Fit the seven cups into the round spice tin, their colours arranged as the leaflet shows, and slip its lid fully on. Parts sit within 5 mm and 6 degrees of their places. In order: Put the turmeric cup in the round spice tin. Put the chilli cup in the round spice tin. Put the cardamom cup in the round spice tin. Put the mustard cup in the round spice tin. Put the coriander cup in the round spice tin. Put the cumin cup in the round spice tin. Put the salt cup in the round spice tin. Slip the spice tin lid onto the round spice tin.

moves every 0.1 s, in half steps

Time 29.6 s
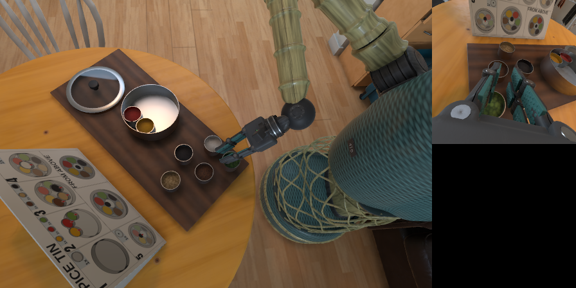C566 R528667313424557468462500592024e559597444

R539502474
R519502488500498500500
hold
hold
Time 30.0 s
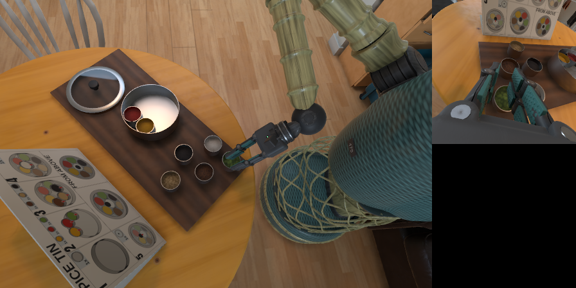C566 R533668309425557466459500591026e558596441

R500498500
hold
hold
hold
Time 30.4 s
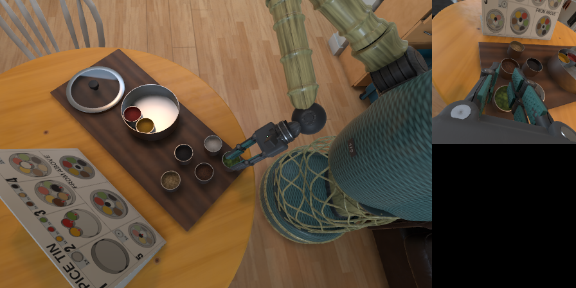C566 R533668309425557466459500591026e558596441

R504514496500498500490
R507526493
R505528493
R504526496
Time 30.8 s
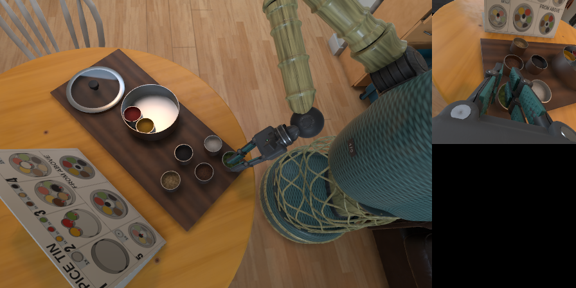C566 R534673308425557466458500591016e556599439

R502526498
R500522500
R500512500
hold
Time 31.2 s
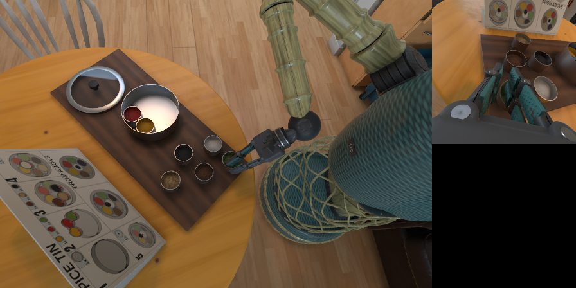C566 R534677308425557466458500591016e554602438

hold
R500500500502500500484
hold
hold
hold
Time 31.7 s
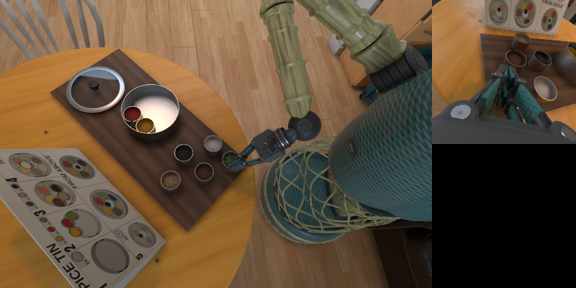C566 R534677308425557466458500591002e554602438

hold
hold
R500470500
R500438500
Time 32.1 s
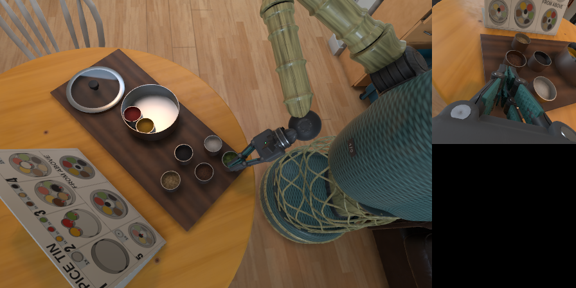C566 R534674308425557466458500591002e555600438

R496414502
R485412510
R461434526500498500500
R438462543500496500500
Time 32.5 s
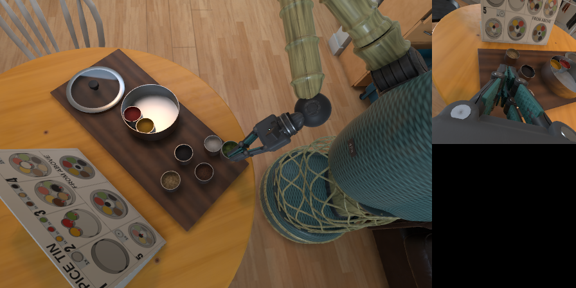C566 R530657311426557466458499591002e564590445

R421484553498494500500
R417496555498494500500e538536570
R416500557500494502500e535536563
R418502557500494502500e532528551
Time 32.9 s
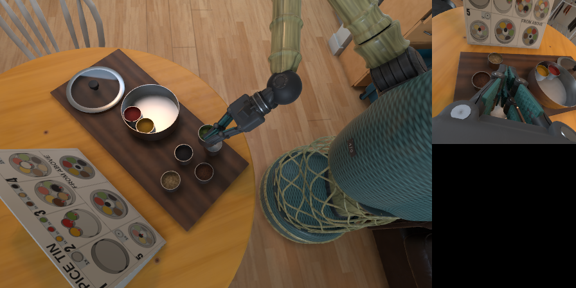C566 R512655323427557462454500589002e572596460

R418500557500494500500e531522545
R418500557500496500500
R416500557500496500500
R418502557500494500500
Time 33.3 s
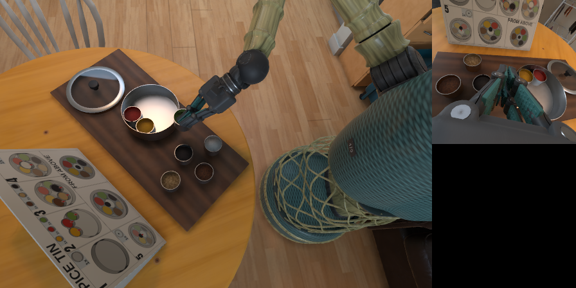C566 R496656334429557460451500587002e578600469

R416500557500494502500
R416500557500496502500
R416500557500496500500
R419500555502494500500e502502504
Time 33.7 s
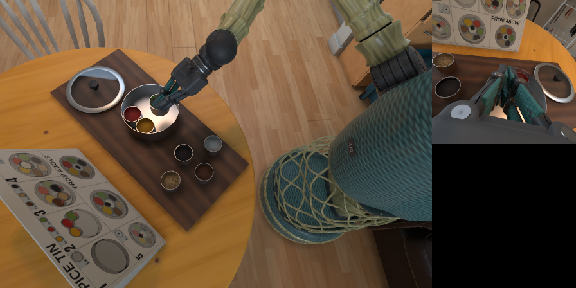C566 R475656349431557456447501585002e581600471

R421500555e498502500
R427500550500496502500
R445500536
R466498524500498500500
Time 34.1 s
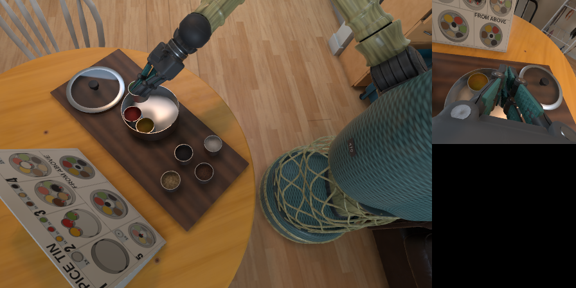C566 R459656359432557454444500583002e580601471

R485498510
hold
hold
hold
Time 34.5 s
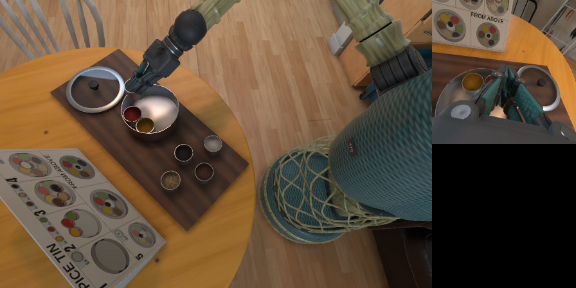C566 R457656361432557453443500582002e580601471

hold
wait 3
R506516499
R510532499
R506542499
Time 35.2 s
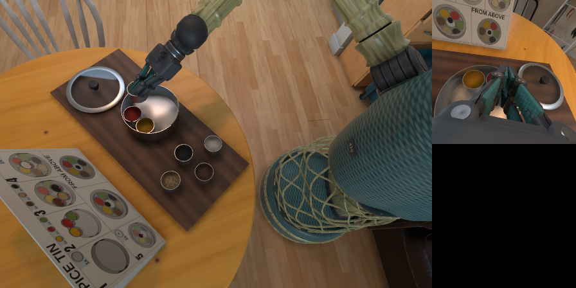C566 R459661361432557453443500582002e579602471

R502542500
R500548500
R500552500
R498544498
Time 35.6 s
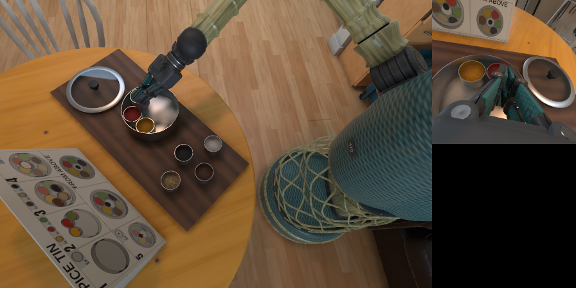C566 R458672361433557453443500582002e577607471

R496532498
R496518498
R496510498500502500510
R498504498500502500508
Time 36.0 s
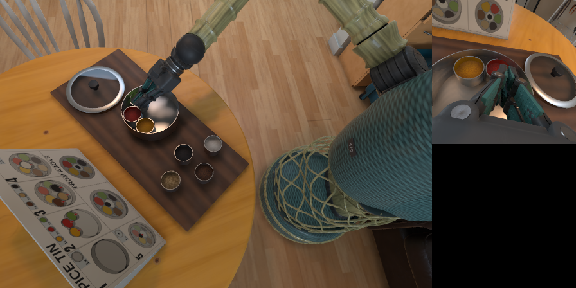C566 R457676360432557454444500583007e576610471

hold
hold
hold
hold
R502470498
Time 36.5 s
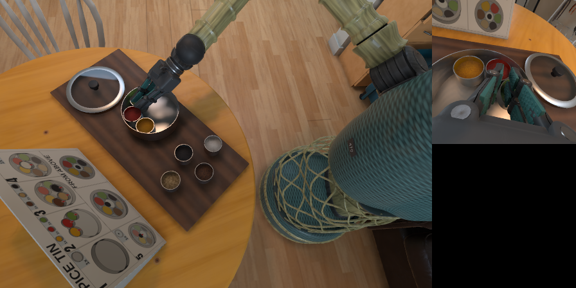C566 R457675360432557454444500583014e576610471

R507442493500500500503
R523444471500504500500
R540466445500510500500
R553488428500512500500
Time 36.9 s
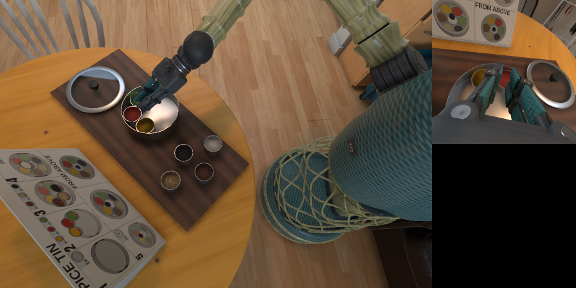C566 R464665352430557457448500585017e576606470

R562500419500514502504e469518475
R565504415500516502500e462518468
R565506413500516500500e457508456
R565506415500514500500
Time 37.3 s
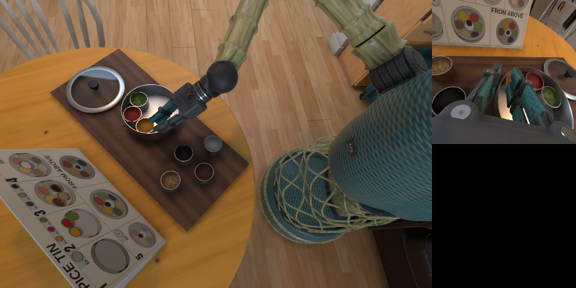C566 R478666334425557466458500591021e569608463

R565504415500514500504
R562506419500514500500
R556506424500514500500
R544504441500510500500
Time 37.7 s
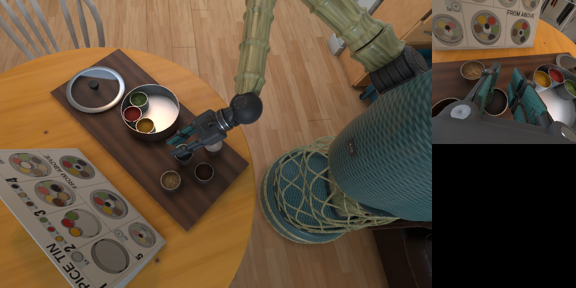C566 R491668317422556473468500595025e559606448

R528502461500506500500
R514500482
hold
hold
R500500500
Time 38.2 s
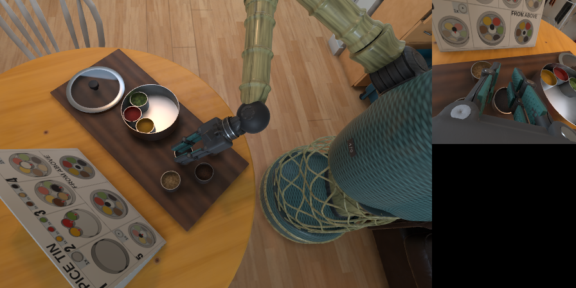C566 R494668314421556475470500595025e556605443

R502502498500500500491
R508514497
R512524495
R510528495
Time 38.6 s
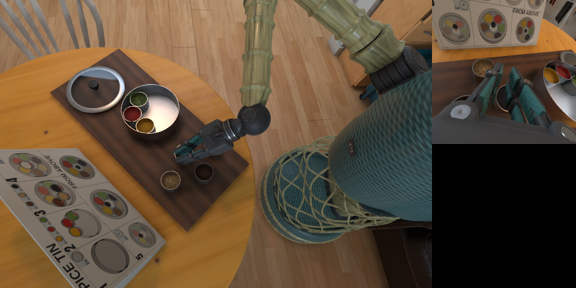C566 R495670313421556475470500595016e555607442

R506528497
R502526500
R500522500
hold
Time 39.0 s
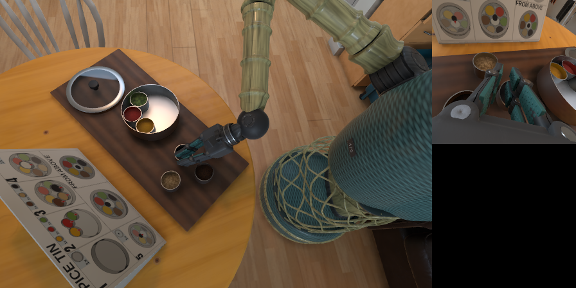C566 R495676313421556475470500595016e553610442

R502504500
hold
R500500500500500500484
hold
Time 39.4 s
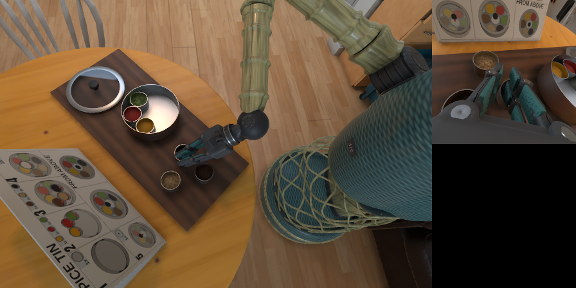C566 R496677313421556475470500595015e553610442

hold
hold
hold
hold
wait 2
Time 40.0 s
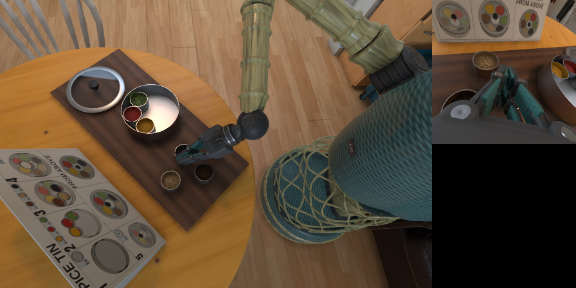C566 R496677313421556475470500595002e553610442

R500470500
R500440500
R498416504e521454510
R493412513502502500500e524458516
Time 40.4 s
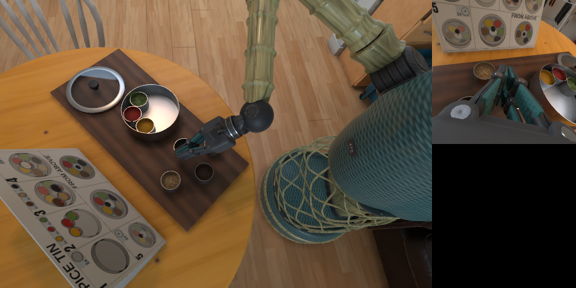C566 R495663314421556475470500595002e556604443

R478432539502506500500e529468529
R465460564500512502500
R456484583500514502500
R453498589500514500500
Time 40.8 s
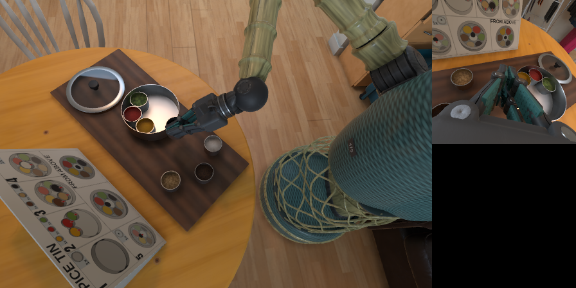C566 R487656329419556482478500598002e563600451

R453500587500514500500
R453500587500516500500
R453500587500516500500
R453500587500514500500
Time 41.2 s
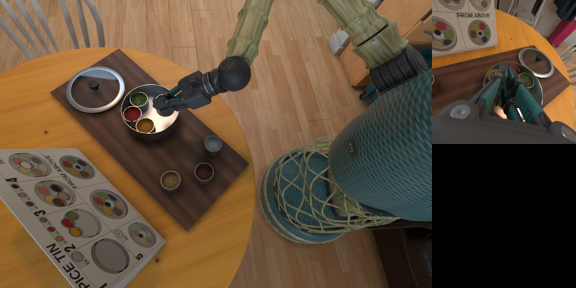C566 R477656348418556491489500599002e569603461

R455500585500514502500
R460502577502514502500
R470500557502510500500
R481498534500506500500e509510513
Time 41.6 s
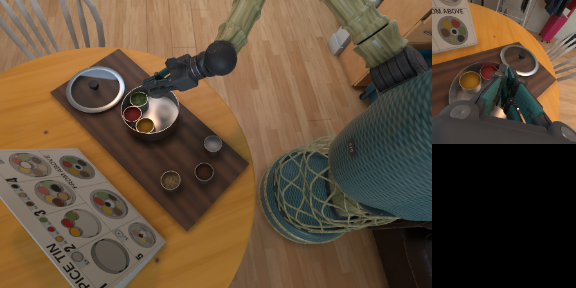C566 R469656363417556498497500600002e574605467

R492498517
hold
hold
hold
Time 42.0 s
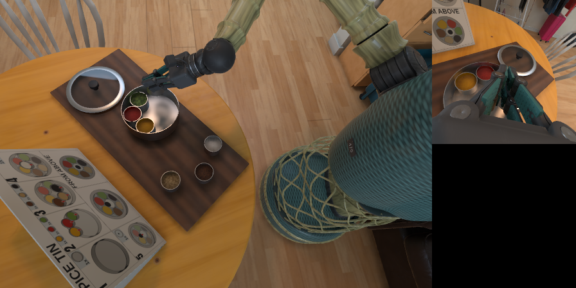C566 R468656364417556498498500600002e575606468

hold
R502516496
R503534492
R503542494
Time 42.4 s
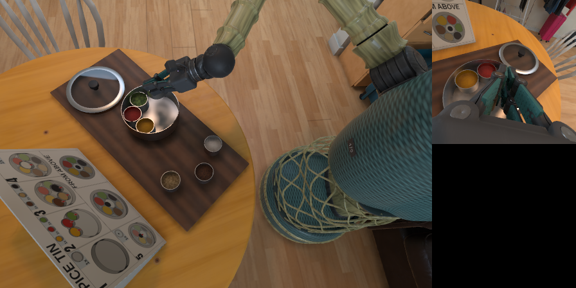C566 R468661363417556498498500600002e574607468

R502544498
R502548500
R500550500
R498544502
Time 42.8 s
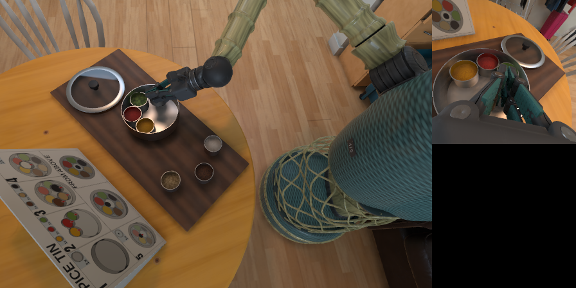C566 R469670363417556498498500600002e572612467

R498532504
R498520504
R498512502500500500510
R500504500502500500508
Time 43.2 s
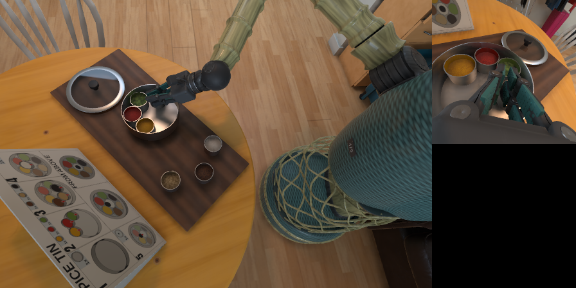C566 R468676364417556498498500600015e571615468

hold
hold
R500500500
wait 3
R500472498
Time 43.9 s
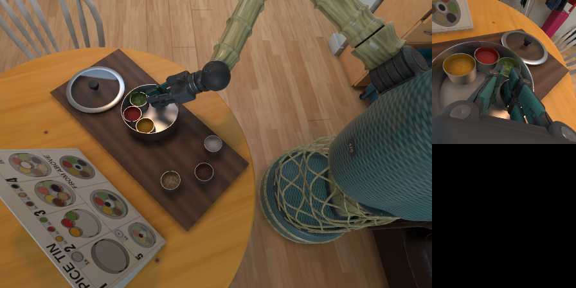C566 R468676364417556498498499600014e571614467

R501446494
R509446471
R512462444500496500503e481482474
R516482422500494500500
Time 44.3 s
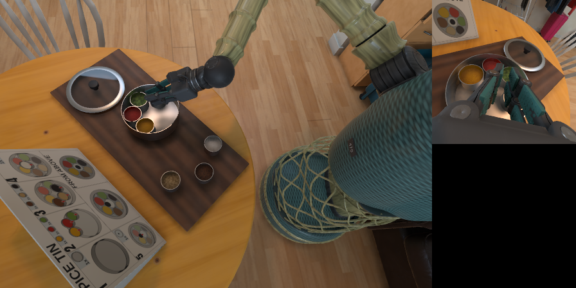C566 R469666358417556497496499600015e570609465

R521498409500494500504
R522502403500494500500
R524502403500494500500
R524504403500494500500
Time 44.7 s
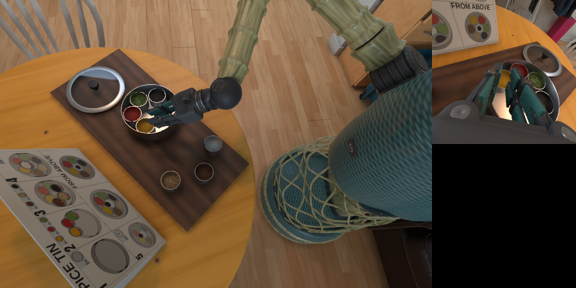C566 R474665338417556494492499600018e561606452

R522504403500494500504
R522504401500492500500
R524504403500492500500e463500434
R524504403498494500500e462506428
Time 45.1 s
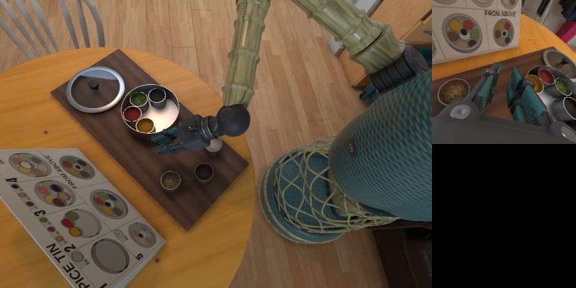C566 R479666316418556490487499599022e552605436

R522504405498494500503
R522504407500494500500
R519502417500494500500
R516502438500494500500
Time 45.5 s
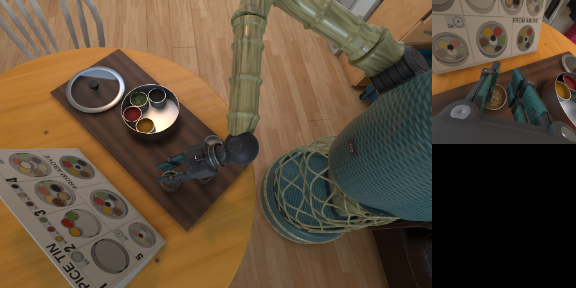C566 R484667296418556486483500599025e545605420

R510502461
R504500481
hold
hold
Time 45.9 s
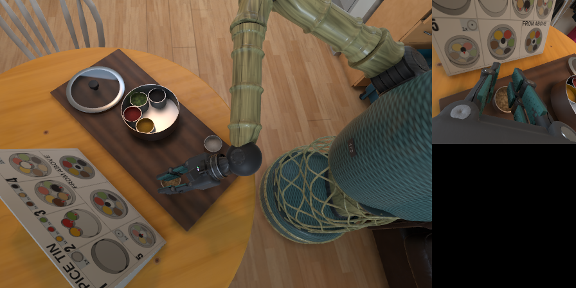C566 R485668291419556485482500598025e543605415

hold
hold
R504512498500500500491
R507526493
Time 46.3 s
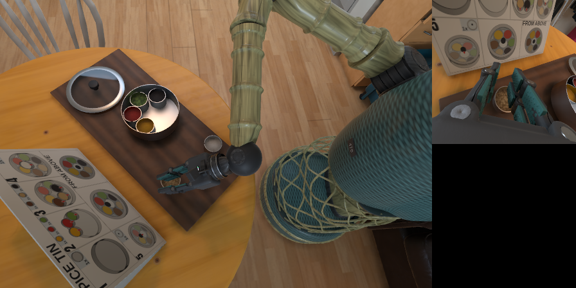C566 R485669291419556485481500598025e543605415

R505530493
R504528498
R502524500
R500520500
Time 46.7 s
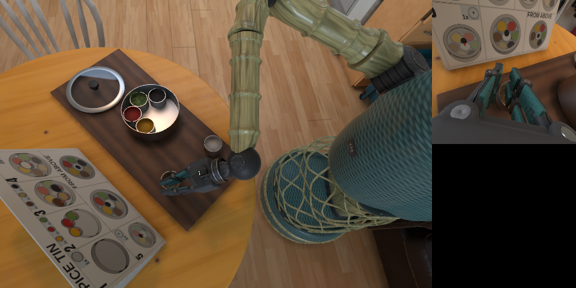C566 R486675290419556485481500598016e542609413

R500512500
hold
hold
R500500500500500500484
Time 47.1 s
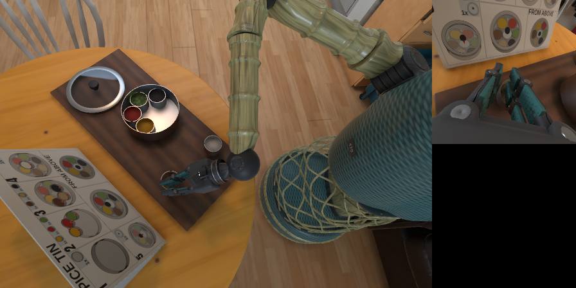C566 R486676290419556485481500598016e542610413

hold
hold
hold
hold
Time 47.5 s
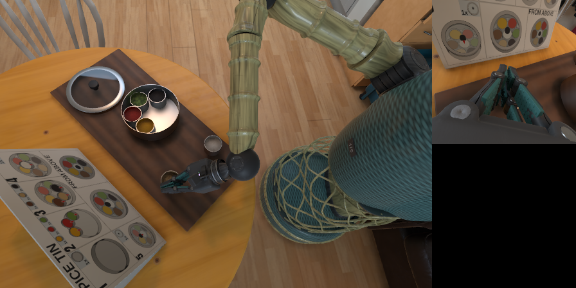C566 R486677290419556485481500598002e542610413

hold
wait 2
R502468500
R500434500
R501412508
